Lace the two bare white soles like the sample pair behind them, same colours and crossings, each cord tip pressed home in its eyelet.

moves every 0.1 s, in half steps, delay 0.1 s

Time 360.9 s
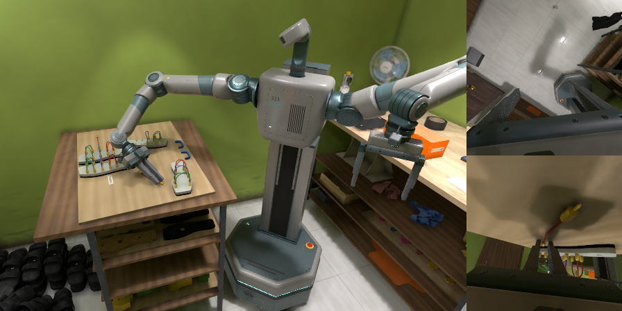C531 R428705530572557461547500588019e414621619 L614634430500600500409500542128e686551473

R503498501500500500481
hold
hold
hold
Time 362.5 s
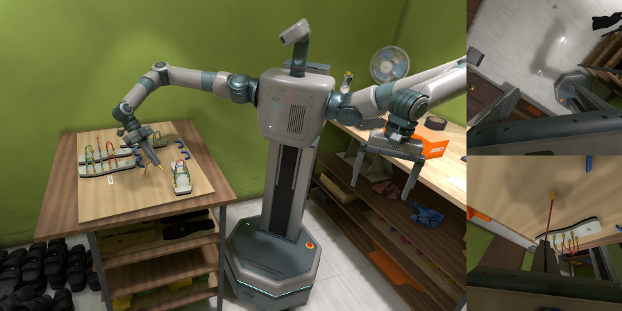C531 R427680533550581469549502587002e420609635 L614635430500600500409500542128e686551473

R483422539512514542500e524486547
R479428545512514542500e524490541
R473436553514514542500
R469446560515512541500
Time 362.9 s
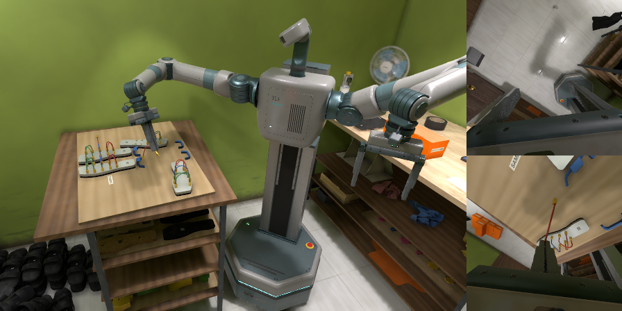C531 R423666540524593472555511583002e425606643 L614634430500600500409500542128e686551473

R465454566517510541500
R461464574519510540500
R453474582519510538500
R445486596512512530500
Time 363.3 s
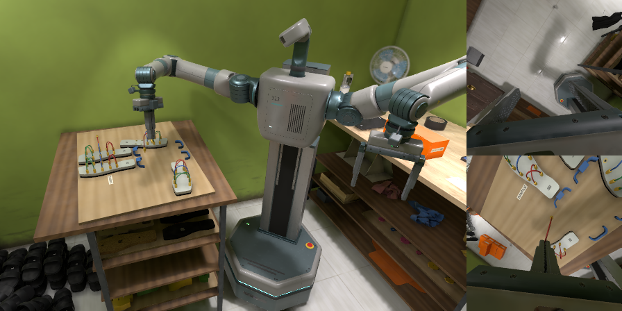C531 R417659551499598481557516581002e429604649 L614635430500600500409500542128e686551473

R438492606503514522500e569480585
R434496616495514516500e585486592
R433498618492514515500e590492591
R433498618492512515500e592492584
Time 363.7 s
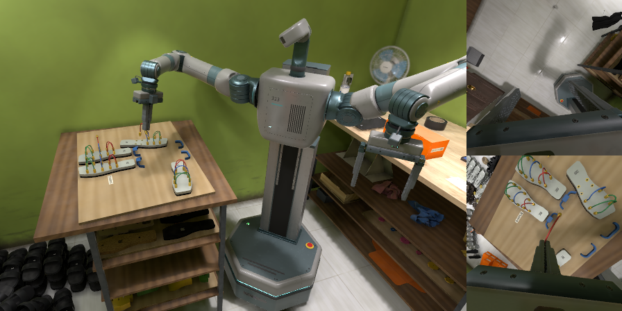C531 R405658570484597483561523576002e442601664 L614634430500600500409500542128e686551473

R431500617492512515500e589500574
R431498617495512516500e584504565
R431498617495514516500e577510555
R432498616495514516500e569508545
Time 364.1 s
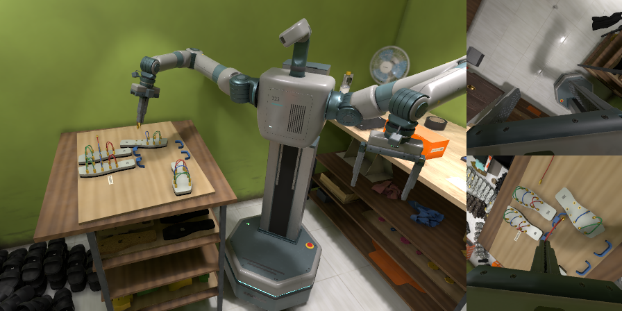C531 R393658590474595480564532570002e457601676 L614635430500600500409500542128e686551473

R437498611496512514500e558512536
R445498598499508511500e542510524
R454498578e529510518
R472498549501502504500
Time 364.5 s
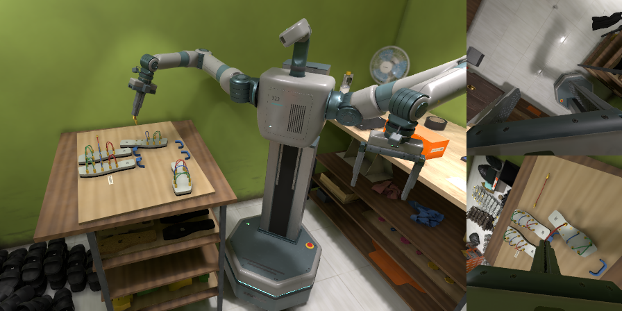C531 R382658609466592480565538565002e466603681 L614635430500600500409500542128e686551473

R486498523
hold
hold
hold
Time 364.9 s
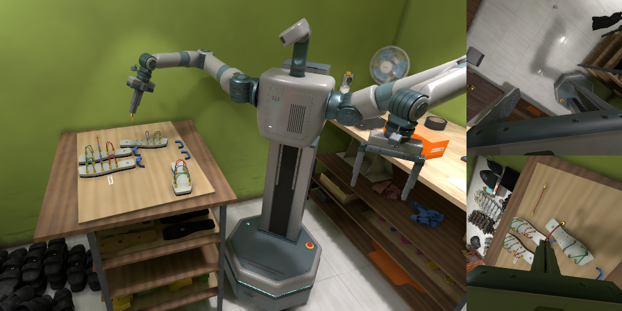C531 R379658613465592480565539565002e466603682 L614635430500600500409500542128e686551473

hold
hold
hold
hold
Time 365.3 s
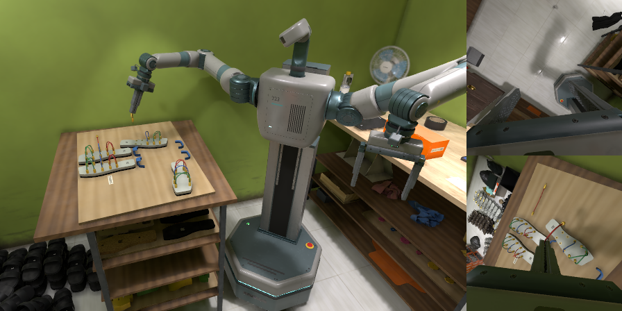C531 R379658613465592480565539565002e466603682 L614635430500600500409500542128e686551473

hold
hold
hold
hold
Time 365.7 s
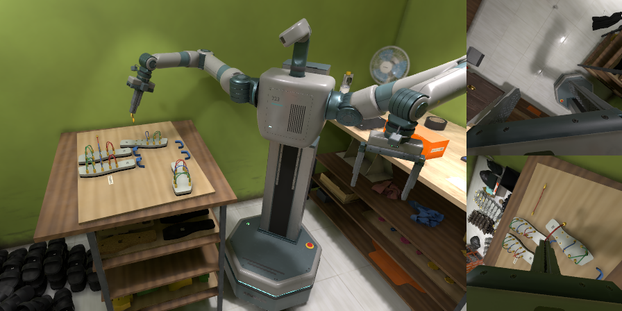C531 R379658613465592480565539565002e466603682 L614635430500600500409500542128e686551473

hold
hold
hold
hold
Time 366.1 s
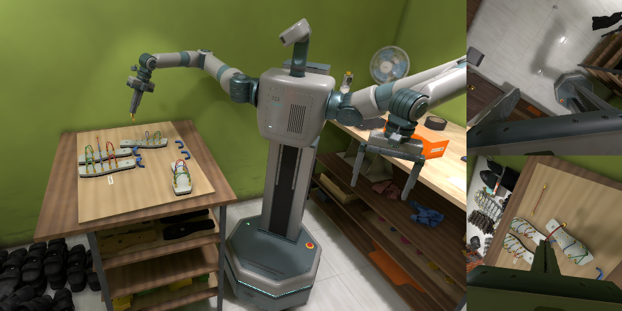C531 R379658613465592480565539565002e466603682 L614635430500600500409500542128e686551473

R503524501501502502500
R503550501505502503500
R504564499516500505500
R503560497530500507500
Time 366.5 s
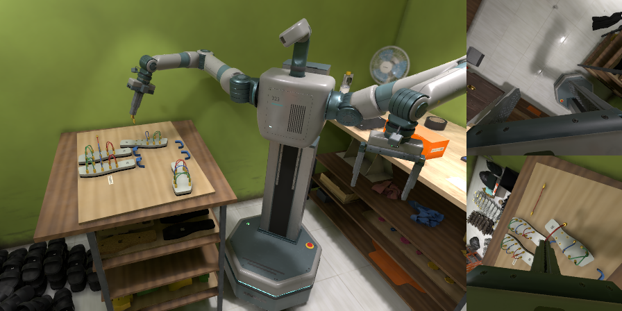C531 R379663613464592482565538565002e466604682 L614635430500600500409500542128e686551473

R503556495539500509500e450482470
R503554495543500509500
R504554494545500509500
R503552497545500509500
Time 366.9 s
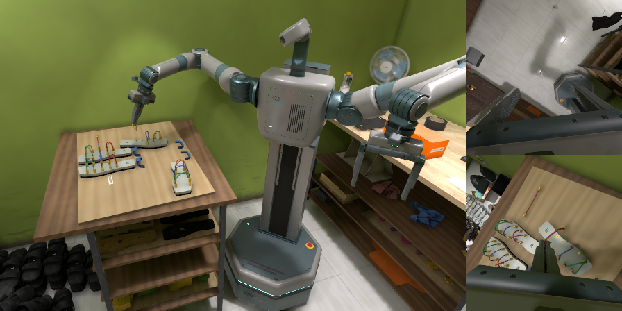C531 R379674612460591503564526573002e456600675 L614635430500600500409500542128e686550473

R503552497545500509500
R503552497543500509500
R503550495539500509500
R503548497534500508500
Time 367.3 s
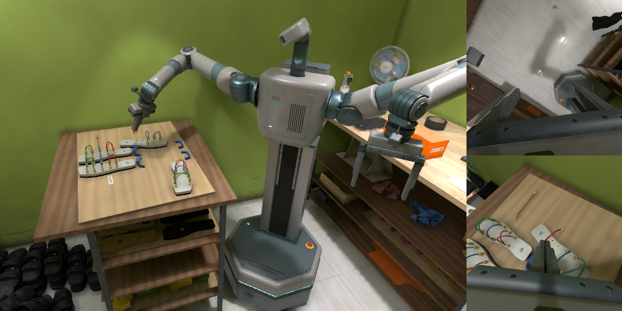C531 R379684611455585527563508577002e443599664 L614635430500600500409500542128e686550473

R504548499523500505500
R504544499511500503500
R503530501
R503514501
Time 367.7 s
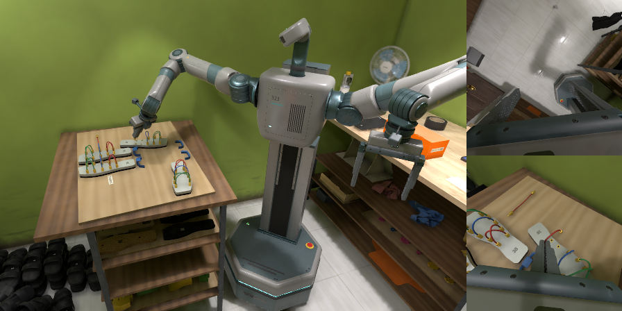C531 R379692611453580538563500578002e436601657 L614635430500600500409500542128e686550473

hold
hold
hold
hold
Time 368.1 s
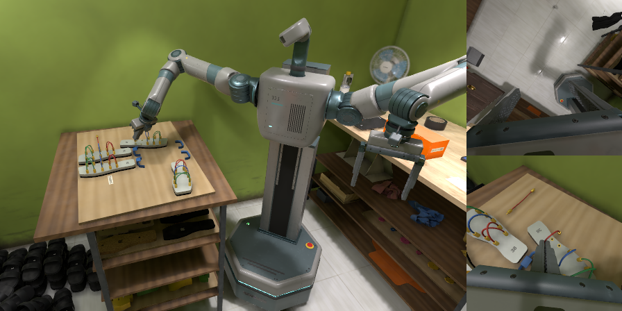C531 R380693611453580538563500578002e436601657 L614634430500600500409500542128e686550473

R502502499
R504506499
R502512499
R502514499
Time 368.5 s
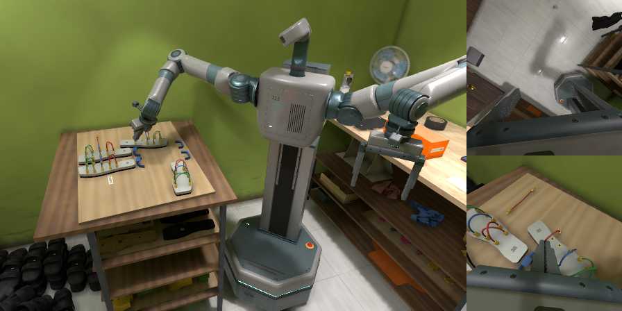C531 R380694610453580538563500578002e435601657 L614634430500600500409500542128e686550473

R501520502497500499500
R501524504495500497500
R501532504e497510497
R503536501497500497500
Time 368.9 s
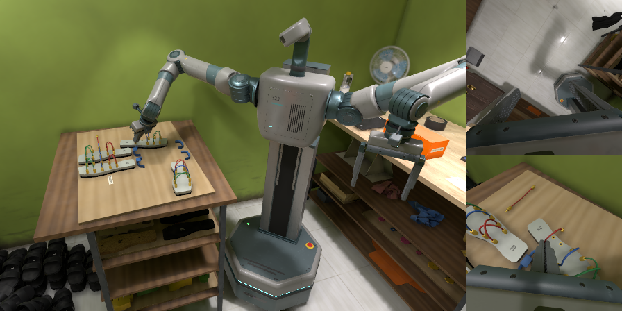C531 R380698610453580537563501578002e434602656 L614635430500600500409500542128e686551473

R503532501
R501530502
R499518503
R499506503
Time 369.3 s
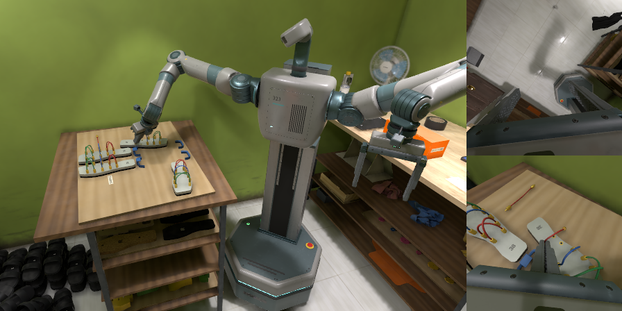C531 R380699610452579537563502578002e434603655 L615635430500600500409500542128e686551473

R499504503
hold
hold
R501506502
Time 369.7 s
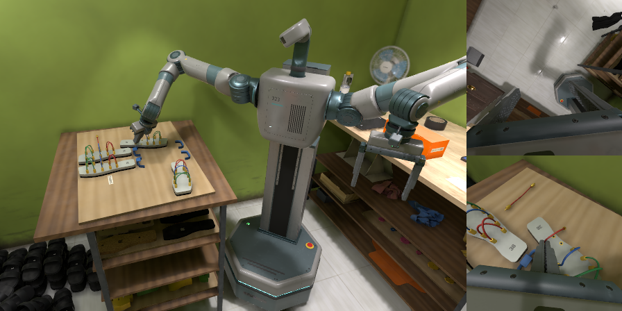C531 R380698610454581536563501578002e435602656 L614635430500600500409500542128e686551473

hold
R501506502499500498516
hold
hold
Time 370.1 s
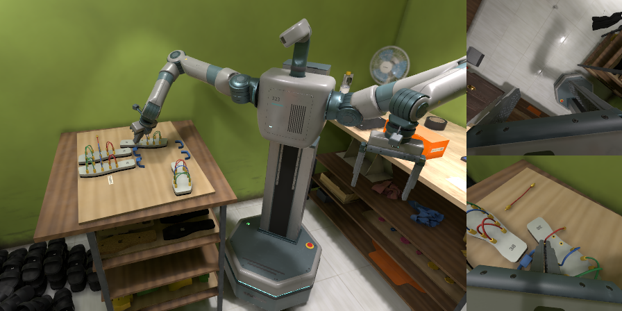C531 R380699610454581536563501578018e434603656 L614635430500600500409500542128e686551473

hold
R506492500
R515476493
R522458489500498500500
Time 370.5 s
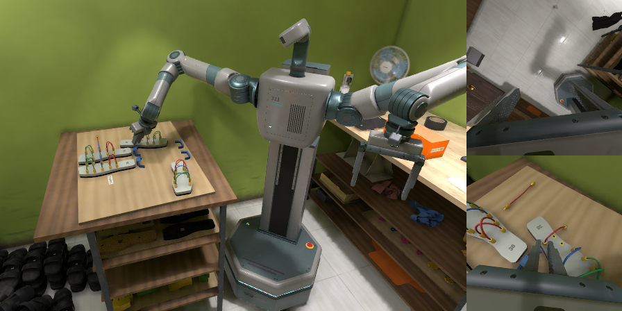C531 R380699610454581536563500578018e435602656 L614634430500600500409500542128e686551473

R522452489504488494500
R517458494508478487500
R512470498513470481500
R507476502515466481500
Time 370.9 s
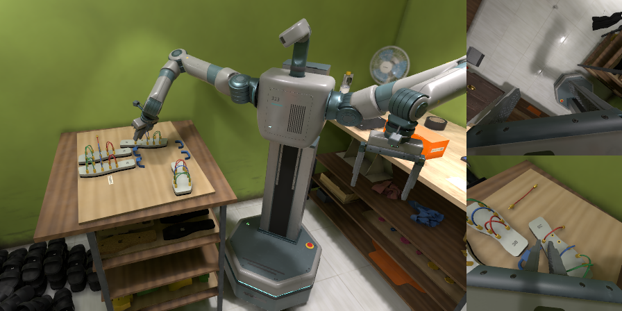C531 R383692609455582535556495583018e437600659 L614634430500600500409500542128e686551473

R504482505517464480500e510490511
R502482508515462481500
R501484510514462479500
R500484513514462479500
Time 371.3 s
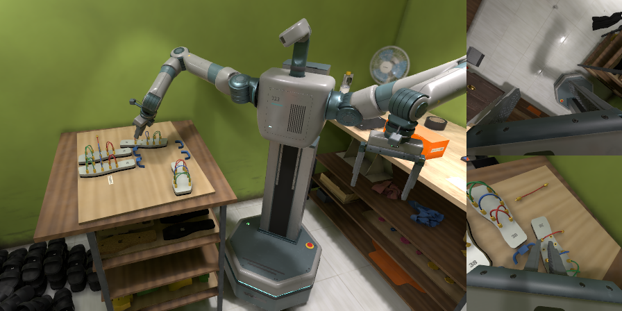C531 R383689609458585533535481592018e439597661 L614634430500600500409500542128e686551473

R499486515515462481500
R498488513513462481500
R497490516513462481500
R499490515513462481500
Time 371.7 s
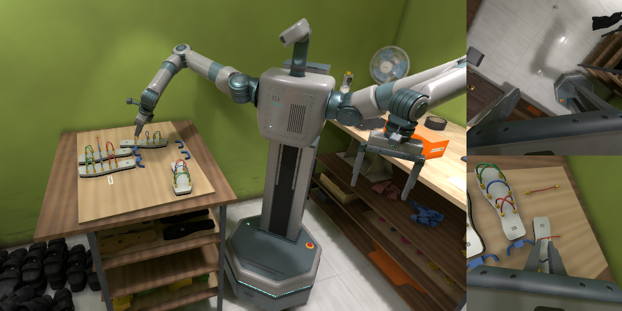C531 R383686612461587531510471595018e442594662 L614635430500600500409500542128e686551473

R497490516513460481500e511490507
R497492516513460481500
R497494518511460482500
R500494519511460482500
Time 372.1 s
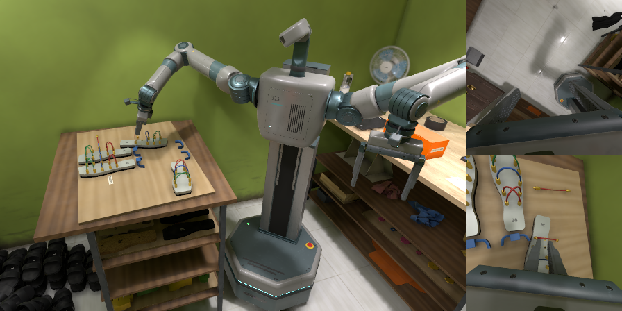C531 R382685614465589529483464592018e444592664 L614634430500600500409500542128e686551473

R497494518511460482500
R497494518511460482500
R497496518511460482500
R497496518511460482500
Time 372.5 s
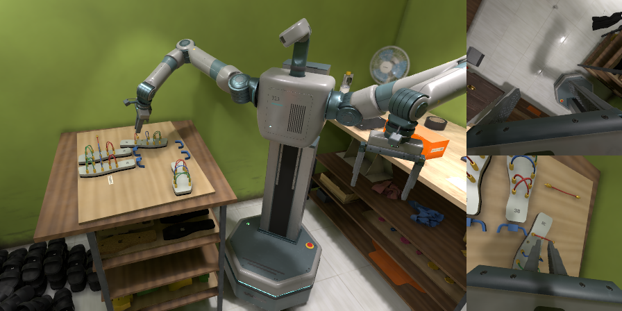C531 R381685617468591526457461582018e445588664 L614634430500600500409500542128e686551473

R497498518509460482500
R497498518510458484500e511490507
R497496518508458485500e511494507
R499496517508458485500
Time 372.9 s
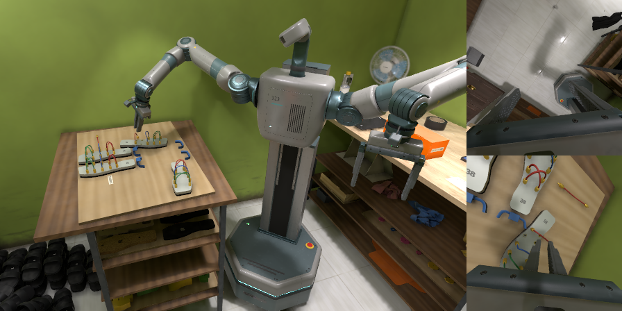C531 R381685620471593525434462566018e447586665 L614635430500600500409500542128e686551473

R497496518508460485500
R497498518508458485500
R497498518508458485500
R497498518508458485500
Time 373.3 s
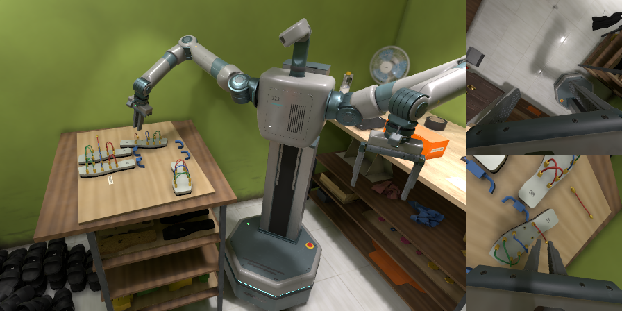C531 R380684623475594522417467545018e448584666 L614634430500600500409500542128e686551473

R497498518506458486500
R497498518506458486500e505496503
R497498518506458486500e506502506
R497498518506460486500
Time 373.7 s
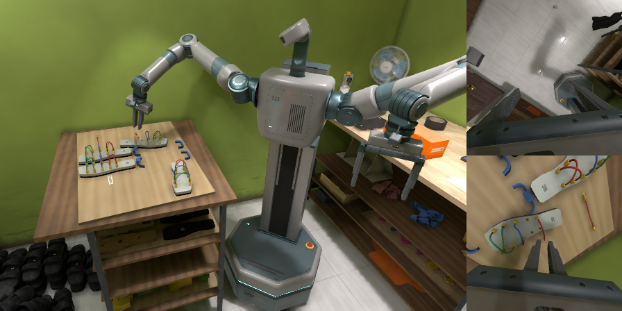C531 R379685626478596520406474521018e449583666 L614635430500600500409500542128e686551473

R497498522505466488500
R497500524503472491500
R497498518
hold
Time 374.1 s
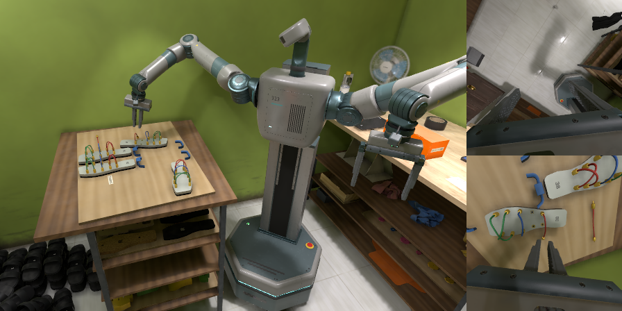C531 R378685629481597518402481500018e450583667 L614634430500600500409500542128e686551473

R501498504500498500500
R503498501
hold
R503502501
R501526508498504501500
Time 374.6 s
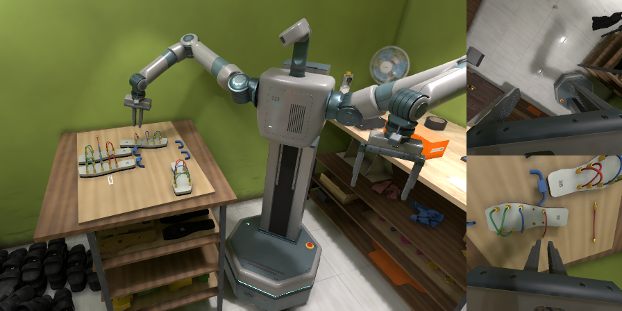C531 R378685630481597518402481499018e450583667 L614635430500600500409500542128e686551473

R496552514497508499500
R493568517496510499500
R490570516497508499500
R493556511
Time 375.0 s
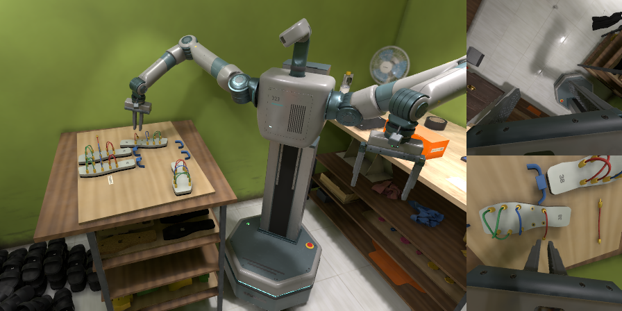C531 R377694632483597517402482503018e447587665 L614635430500600500409500542128e686551473

R494540508
hold
R501506504
hold
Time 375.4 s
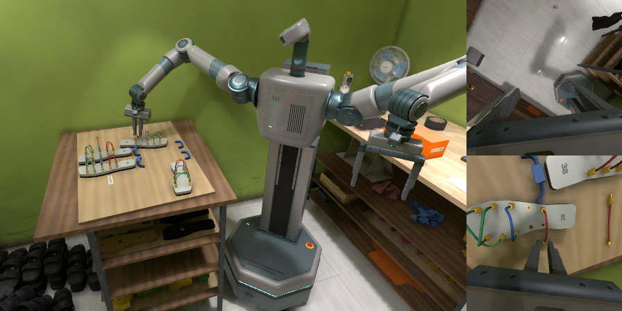C531 R376701633483597517402482504018e445589664 L614634430500600500409500542128e686551473

hold
R503498501500500500482
hold
hold
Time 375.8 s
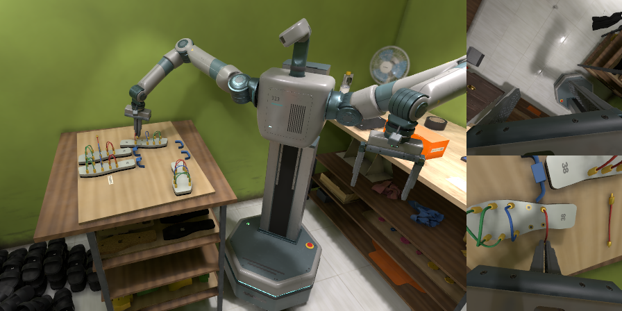C531 R376701634483597517402482504003e445589664 L614634430500600500409500542128e686551473

hold
hold
hold
R502482499494500500500
R502468499489500499500e521500519
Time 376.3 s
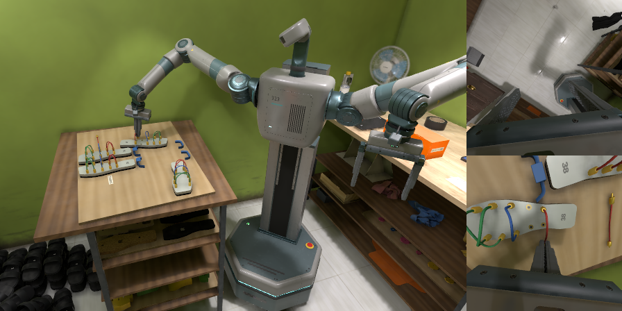C531 R376701633483597517402482504003e445588664 L614634430500600500409500542128e686551473

R504460499480500498500
R508464498471500495500
R511470494464502493500
R515476489460502492500
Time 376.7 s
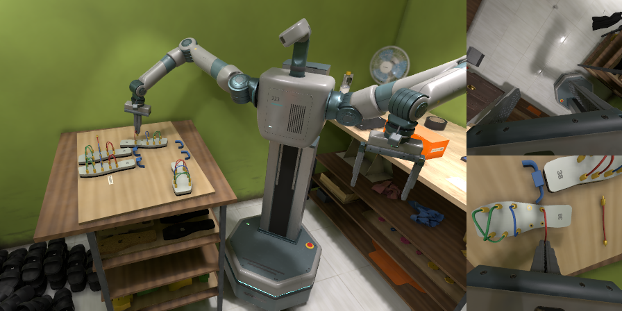C531 R376695633486599505401485507003e452589670 L614634430500600500409500542128e686551473

R519484481458502493500
R524492477458502493500
R526496477458502493500
R526498477458502493500
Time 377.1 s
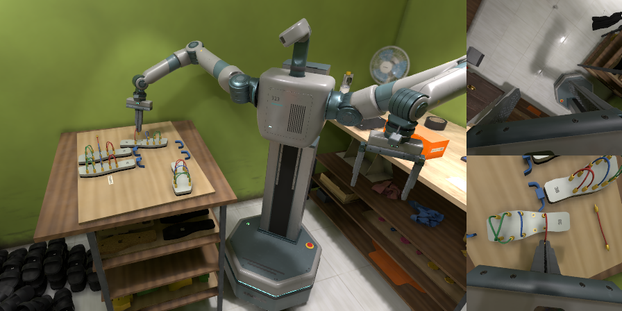C531 R379693630490597480401492511003e459596676 L614634430500600500409500542128e686551473

R522498478460500494500
R521500481464500493500
R519500481471500495500
R519500481480500496500
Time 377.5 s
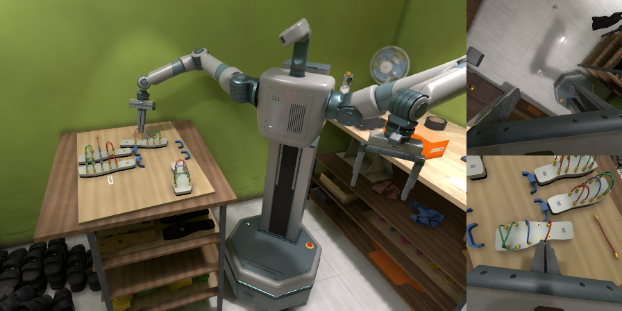C531 R383693626494590458401499512003e464606681 L614634430500600500409500542128e686551473

R515500487489500497500
hold
hold
hold
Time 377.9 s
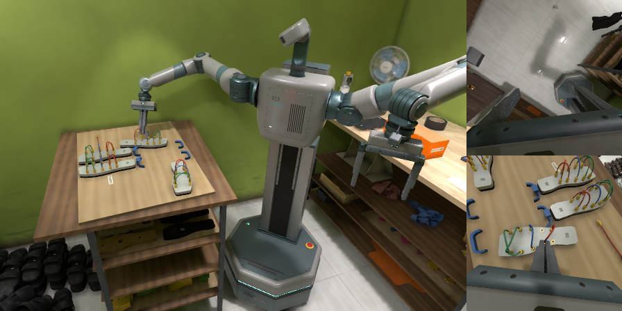C531 R385693624495587452401502512003e465608681 L614634430500600500409500542128e686551473

hold
R503502501
R503506503
R503512503
R503516501
